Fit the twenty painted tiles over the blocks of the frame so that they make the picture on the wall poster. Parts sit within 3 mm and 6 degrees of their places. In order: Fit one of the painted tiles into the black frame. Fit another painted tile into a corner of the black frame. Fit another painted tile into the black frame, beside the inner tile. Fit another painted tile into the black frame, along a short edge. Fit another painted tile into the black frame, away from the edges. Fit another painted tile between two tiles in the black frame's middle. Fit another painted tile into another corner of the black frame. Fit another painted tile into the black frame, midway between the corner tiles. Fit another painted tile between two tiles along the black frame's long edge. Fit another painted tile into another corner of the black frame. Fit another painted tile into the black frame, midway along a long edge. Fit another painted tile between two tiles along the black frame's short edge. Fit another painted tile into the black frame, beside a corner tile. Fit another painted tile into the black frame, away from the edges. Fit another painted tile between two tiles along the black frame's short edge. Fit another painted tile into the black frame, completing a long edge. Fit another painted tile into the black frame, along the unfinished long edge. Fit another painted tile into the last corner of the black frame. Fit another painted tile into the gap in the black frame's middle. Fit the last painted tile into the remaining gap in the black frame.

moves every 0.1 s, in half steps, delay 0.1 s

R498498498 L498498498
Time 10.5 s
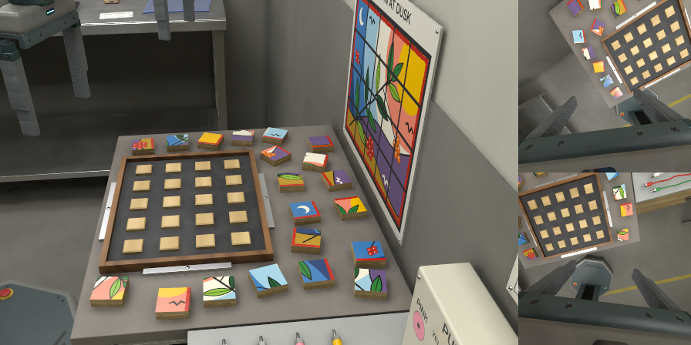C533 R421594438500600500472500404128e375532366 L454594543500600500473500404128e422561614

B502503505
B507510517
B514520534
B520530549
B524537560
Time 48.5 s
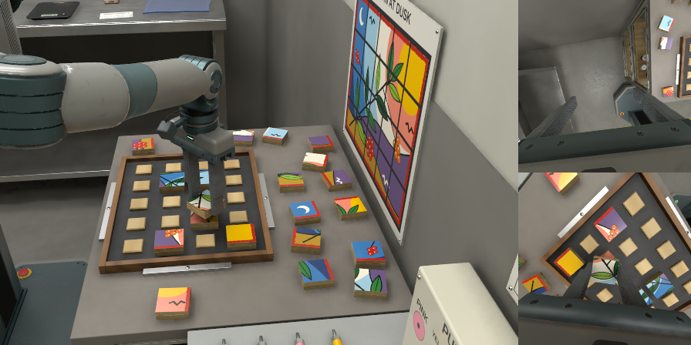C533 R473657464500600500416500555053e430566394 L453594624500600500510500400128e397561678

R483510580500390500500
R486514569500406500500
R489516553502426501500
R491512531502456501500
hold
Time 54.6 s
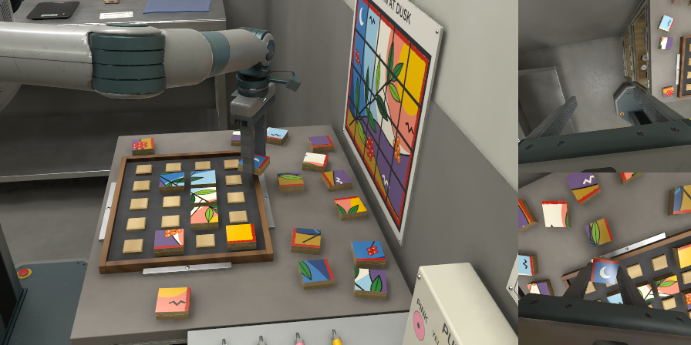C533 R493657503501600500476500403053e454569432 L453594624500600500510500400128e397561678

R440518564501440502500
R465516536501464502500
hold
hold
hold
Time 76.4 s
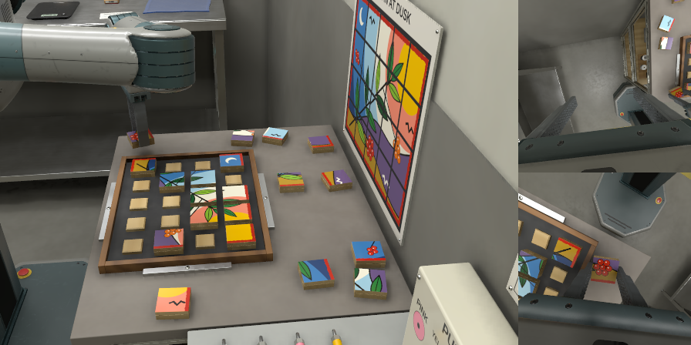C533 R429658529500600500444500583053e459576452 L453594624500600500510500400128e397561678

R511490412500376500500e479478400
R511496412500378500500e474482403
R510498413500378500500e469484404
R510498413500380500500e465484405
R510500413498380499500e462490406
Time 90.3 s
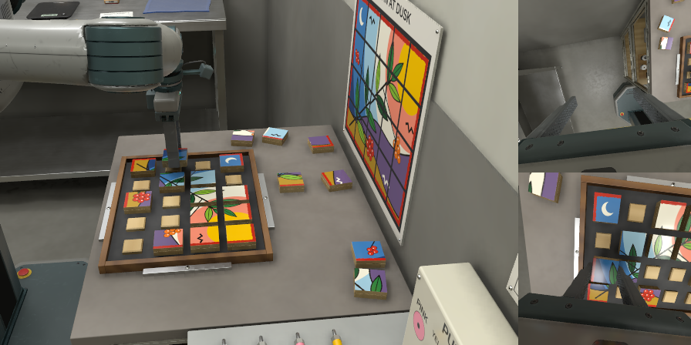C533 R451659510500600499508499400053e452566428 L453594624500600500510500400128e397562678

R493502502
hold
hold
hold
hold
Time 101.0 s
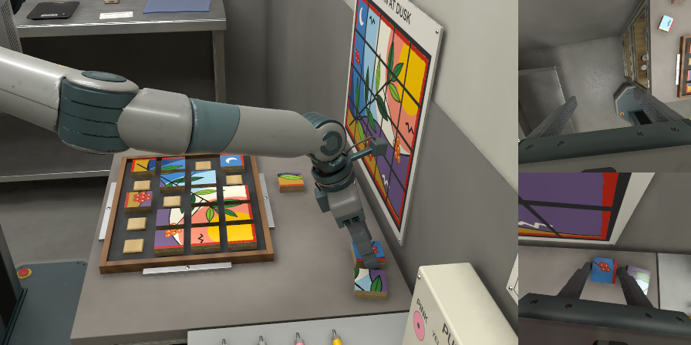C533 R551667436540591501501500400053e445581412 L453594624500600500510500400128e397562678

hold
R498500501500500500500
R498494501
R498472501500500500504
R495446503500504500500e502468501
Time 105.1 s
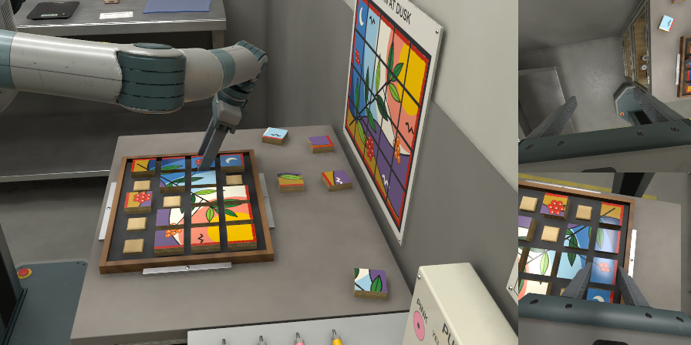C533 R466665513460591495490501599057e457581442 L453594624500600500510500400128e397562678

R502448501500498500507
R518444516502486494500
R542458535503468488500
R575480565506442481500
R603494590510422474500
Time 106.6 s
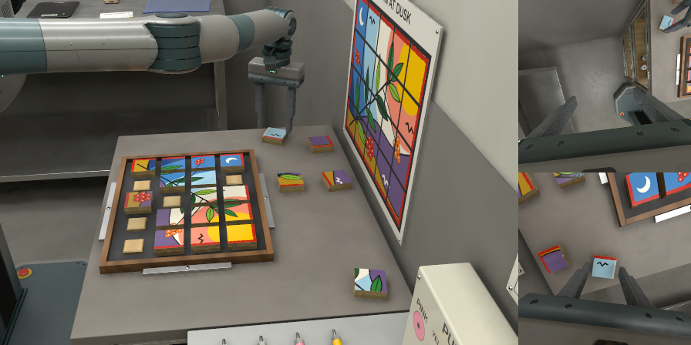C533 R510661550499600499406499534064e459581483 L453594624500600500510500400128e397561678

R499500498501500498500
R498504499
R498522499
R499540498
R497540497
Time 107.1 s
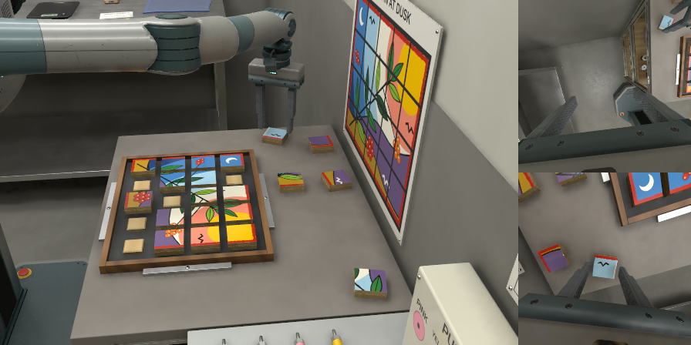C533 R510662551500600500406500534064e459582483 L453594624500600500510500400128e397561678

R499524498500500500482
hold
hold
R497500497
R497496497
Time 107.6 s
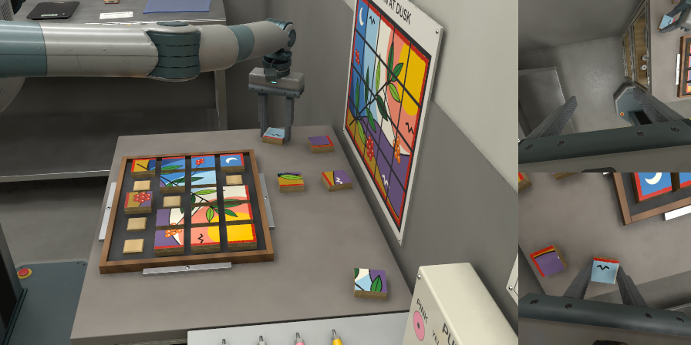C533 R510668550500600499406500534053e459585484 L452594624500600500510500400128e397561678

R497472497501500498504
R495448494501498498500
R491440481500482500500
R480454461499460502500
R469468435499432502500
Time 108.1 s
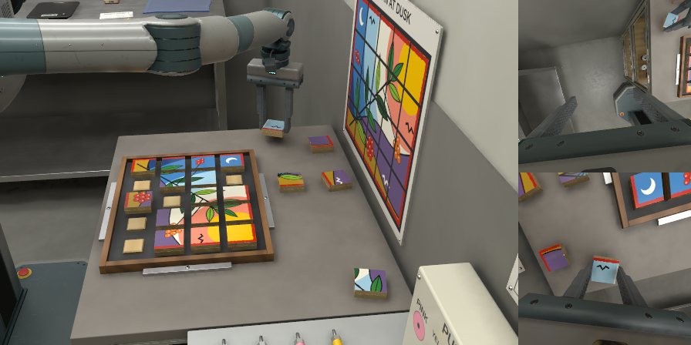C533 R509660548500600499403501524053e460580479 L452594624500600500510500400128e397561678

R460474414502410501500e505476395 Le505502497
R453482401502396501500
R451490396499390502500
R449496396499390502500
R451498396499390502500
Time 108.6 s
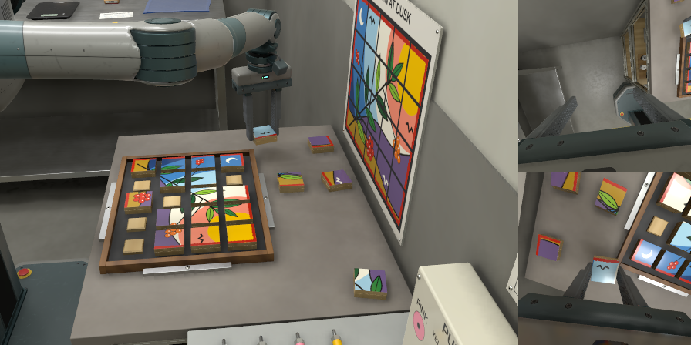C533 R500657528501600500413501451053e459576453 L453594624500600500510500400128e397562678

R451498396499390502500
R450500398498390501500
R451502396498390501500
R452508401498392501500
R458514413499408502500
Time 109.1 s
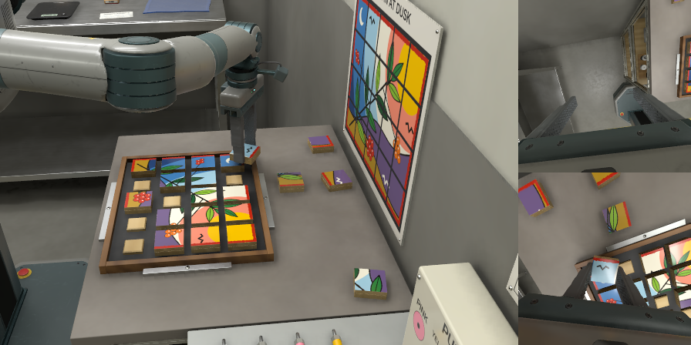C533 R490657506501600501478501403053e453576429 L453594624500600500510500400128e397562678

R467518434499428502500e477508443
R480514461499458502500e488504469
R490506483e496502491
Re499502502
hold
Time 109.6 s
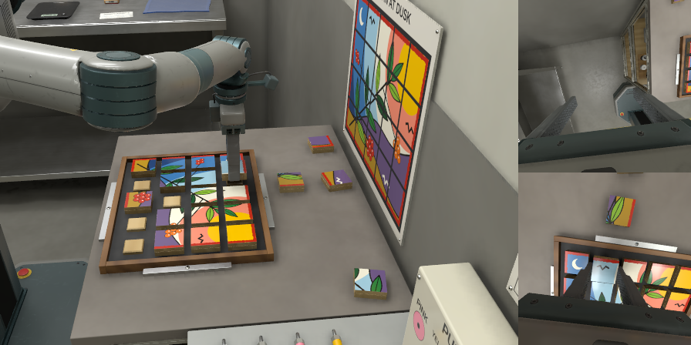C533 R485660497500600500510500401053e450577421 L453594624500600500510500400128e397562678

hold
R499512498
R499526498
R499532498500498500500
R498526499
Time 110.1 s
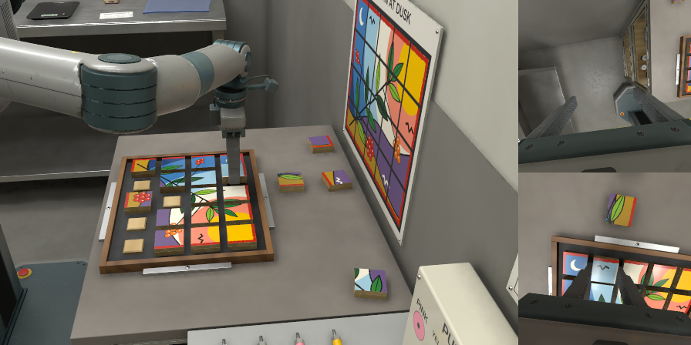C533 R486663497500600500510500401053e450579421 L453594624500600500510500400128e397562678

R498516499
R498508499501500498514
R499502498501500498504
R499498498
R499474498
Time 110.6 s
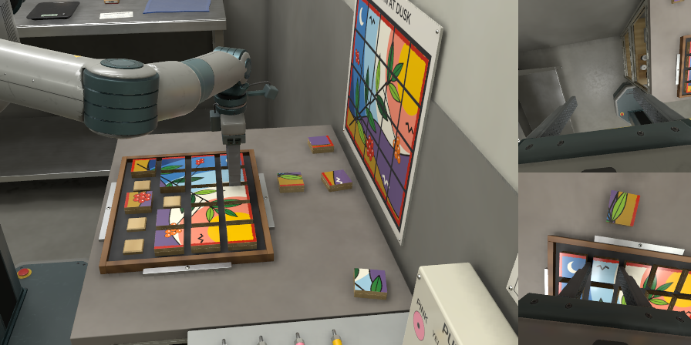C533 R485666497500600500511500401057e450580422 L453594624500600500510500400128e397562678

R504448499500500500507
R527442501501498498500
R554456499499496496500
R599476502500494492500
R637488502501490490500e525496559
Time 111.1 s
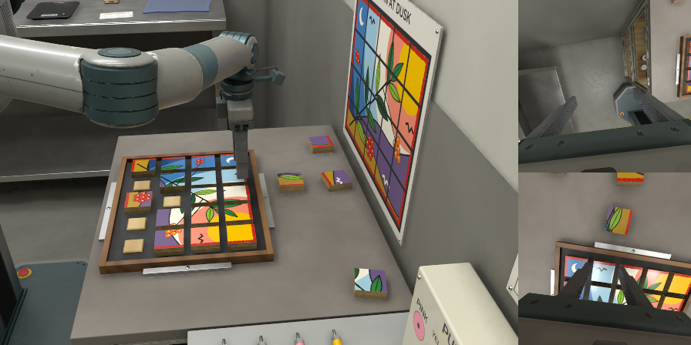C533 R494657497502600500513500401064e451576424 L452594624500600500510500400128e397562678

R660496502501488488500
R666498502501488488500
R660502502502488486500
R649508501502490486500
R629516500501490488500
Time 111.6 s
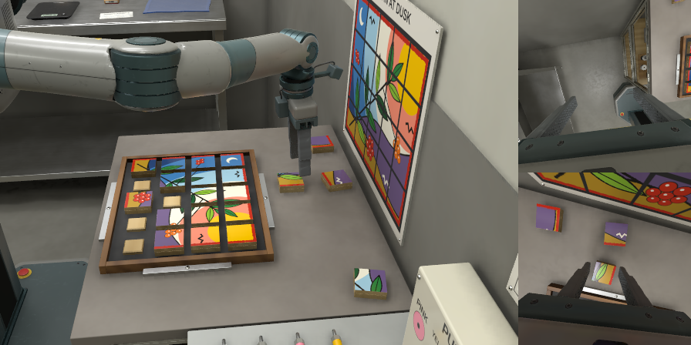C533 R529657498509600502522501402064e457578442 L453594624500600500510500400128e397562678

R604524501501492490500
R566522500
R534514499500498494500
hold
R501500498501500496500
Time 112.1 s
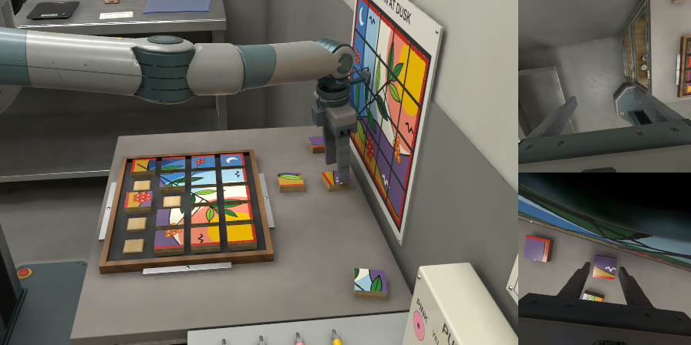C533 R544661499513599503525500403064e460583456 L453594624500600500510500400128e397562678

hold
hold
R497514497
R497536497
R497542497
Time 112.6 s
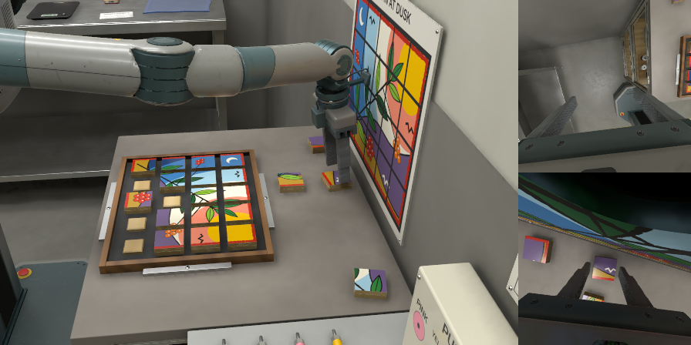C533 R544663498513599504525500403064e460585456 L453594624500600500510500400128e397562678

R496530499500500500482
R496512499
R496502499
hold
hold
R496482499
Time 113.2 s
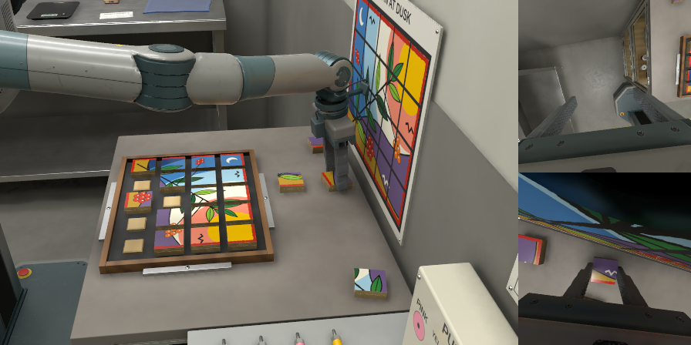C533 R544667499513599504525500403053e460587457 L452594624500600500510500400128e397562678

R496454499500500500504
R482438491
R457444482500502500500
R424462468
R397476460502504501500
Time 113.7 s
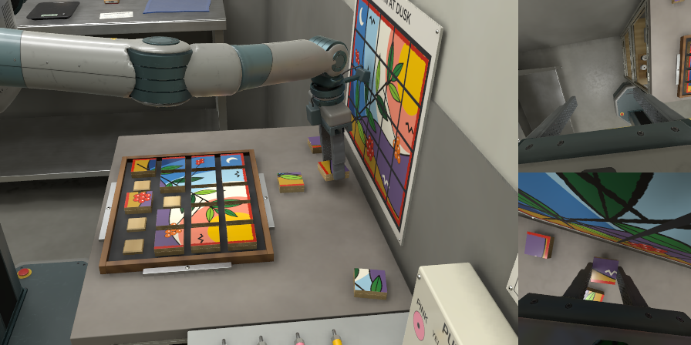C533 R538658496514599503525499403053e458580446 L453594624500600500510500400128e397562678

R376484452501506502500
R362490446501506502500
R350496442501506502500e447484374
R344498441501506502500e441484381 Le502498499
R342498440501506504500
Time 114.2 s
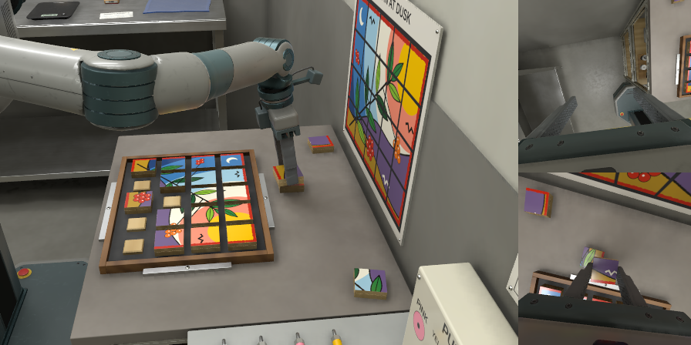C533 R509656485515599503520500402053e447575416 L453594624500600500510500400128e397561678

R342500440501506504500
R344500441501506504500
R345500439499506504500
R344500441499506504500e426498416
R344500441499506502500
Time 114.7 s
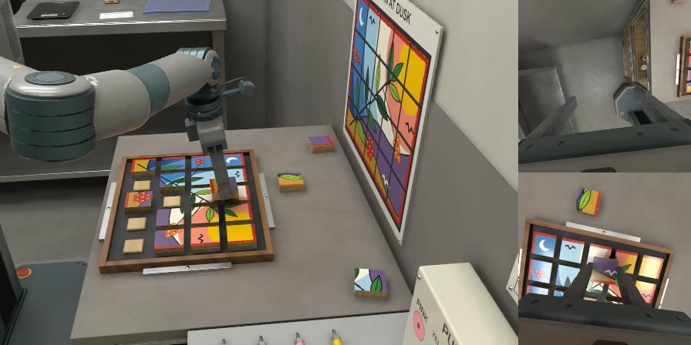C533 R475656472515599502516500401053e431575394 L453594624500600500510500400128e397561678

R346500441501506502500
R344502441499506502500
R356506444499506502500
R382516456499506502500
R416522467
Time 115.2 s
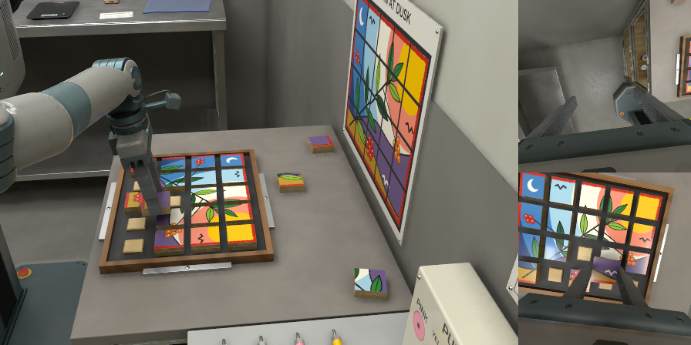C533 R444657460515599502511500401053e412577378 L452594624500600500510500400128e397561678

R454516485
R481508494
hold
hold
hold
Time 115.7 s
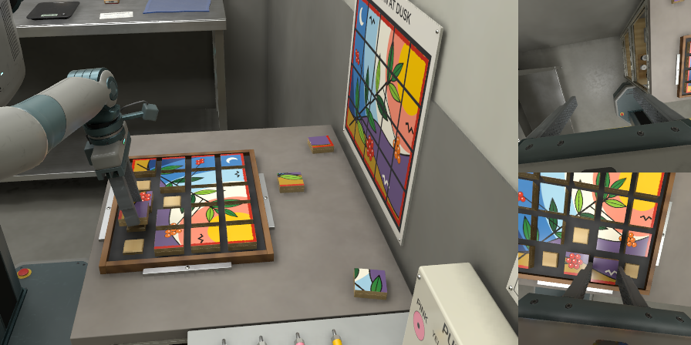C533 R439659458514599502511500401053e408579376 L453594624500600500510500400128e397561678

R499512498
R501524498e507502504
R501530498e507506504 Le505508497
R500524500
R498516499
R496510499500500500514
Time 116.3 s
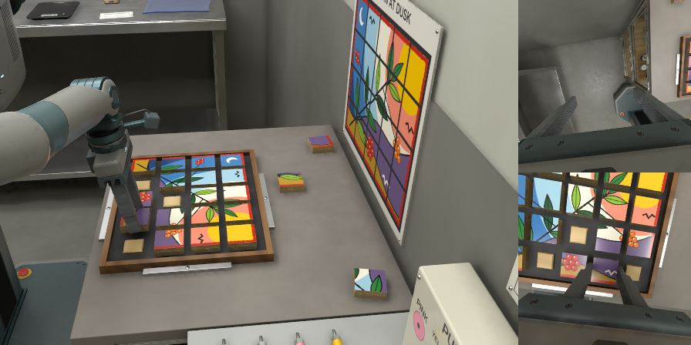C533 R439664458514599502510500401053e409580376 L453594624500600500510500400128e397562678

R496504499500500500504
hold
R499500502
R500494500
R500470500
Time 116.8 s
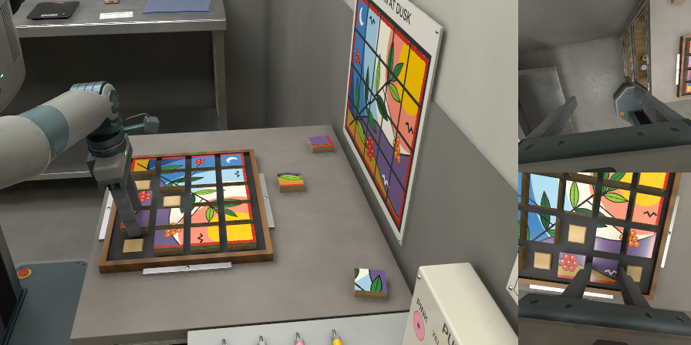C533 R439665458514599502510500401057e409580376 L453594624500600500510500400128e397562678

R501448502500500500507
R518444518
R540458536
R575478563501498498500
R604490586e609490585
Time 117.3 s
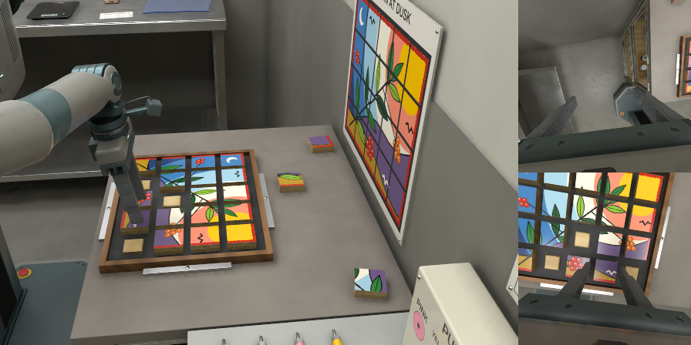C533 R443657462514599502510500401064e416577381 L452594624500600500510500401128e397562678

R621496599501498496500e616490602
R626496605499498496500e611488605
R624496604500498494500
R624498604502498494500
R626498605502498494500
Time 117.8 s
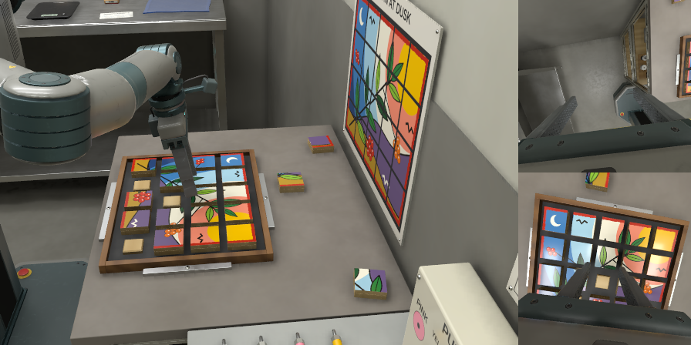C533 R470656483516599502512500401064e439575404 L453594624500600500510500400128e397561678

R627498603502496494500
R627498603502496492500
R627498603e559504621 Le503502497
R627498603502498492500
R627496601500498492500
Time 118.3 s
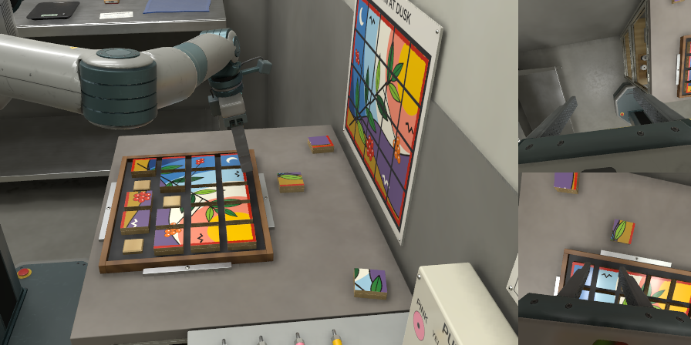C533 R498656506518598503514500401064e453576430 L453594624500600500510500400128e397561678

R627496601
R625498600500498494500
R620504597502498494500
R613510591502496492500
R597518576
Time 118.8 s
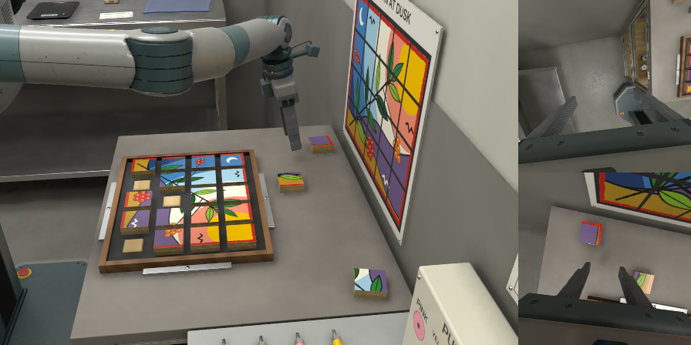C533 R525656529520598504516500401064e460580462 L453594624500600500510500400128e397561678

R578526560500498492500
R552522536
hold
R510502501
hold
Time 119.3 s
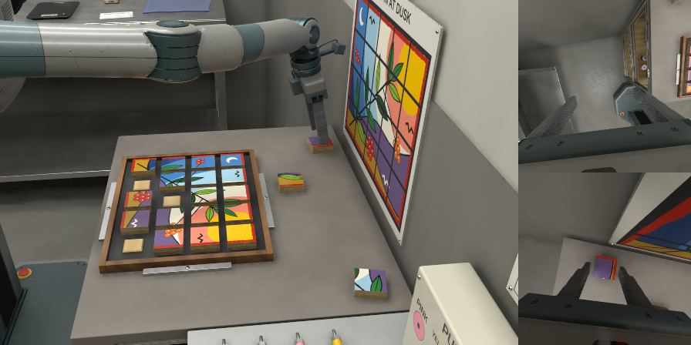C533 R539661540523597504517500401064e460584480 L453594624500600500510500400128e397561678

hold
R497522497
R497542495500498500500
R497542495
R497524495500498500482
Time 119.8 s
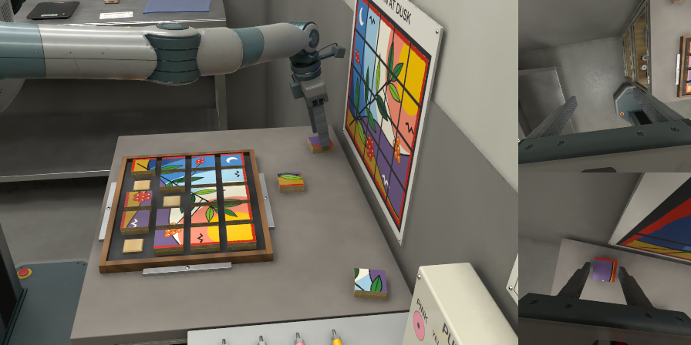C533 R539665540524597504517500402064e459587481 L453594624500600500510500400128e397561678

R497506497
hold
R497502497
R497498497
R497474497500500500504
